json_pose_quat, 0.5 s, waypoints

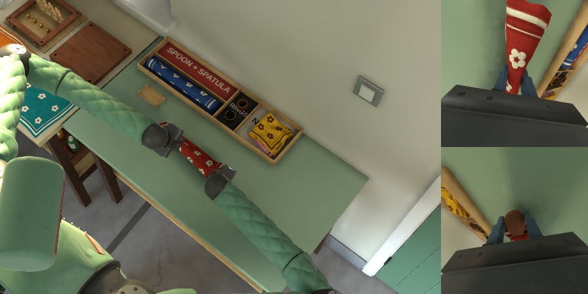R 660 -51 34, 48 28 -83, -87 0 -50, 40. L 659 158 41, 47 0 -88, 88 2 47, 25. Base. Camera 16 -562 1809, 36 30 -88, 64 -77 0
{"right": {"position": [0.660, -0.051, 0.034], "rotation": [0.276, -0.702, 0.651, -0.085], "gripper": 0.040}, "left": {"position": [0.659, 0.158, 0.041], "rotation": [0.174, 0.680, 0.692, 0.169], "gripper": 0.025}, "base": [0.000, 0.000, 0.000]}

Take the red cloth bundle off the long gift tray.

{"right": {"position": [0.656, -0.051, 0.025], "gripper": 0.000}, "left": {"position": [0.657, 0.158, 0.031], "rotation": [0.173, 0.681, 0.691, 0.169], "gripper": 0.021}, "base": [0.000, 0.000, 0.001]}
